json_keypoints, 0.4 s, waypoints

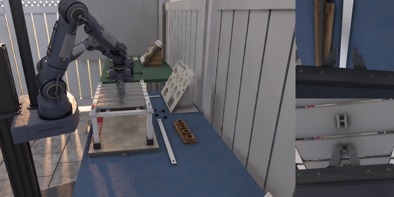R 400 -147 1021, 0 0 -100, 96 -29 0, 17. L 618 342 837, -1 -1 -100, -30 -95 1, 34. Base. Camera 69 -1295 1428, 36 86 -35, 92 -40 -2
{"right": {"points": [400.2, -147.1, 1141.2, 382.4, -142.0, 1021.2, 417.6, -152.7, 1021.2]}, "left": {"points": [619.1, 342.5, 957.0, 610.3, 316.3, 837.2, 626.5, 367.5, 836.9]}, "base": [0.0, 0.0, 0.000]}

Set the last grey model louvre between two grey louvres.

{"right": {"points": [400.2, -146.9, 1139.7, 374.3, -139.3, 1019.7, 425.7, -155.0, 1019.7]}, "left": {"points": [618.8, 341.0, 923.5, 611.1, 315.8, 803.4, 626.8, 367.2, 803.6]}, "base": [0.0, -0.1, 0.000]}
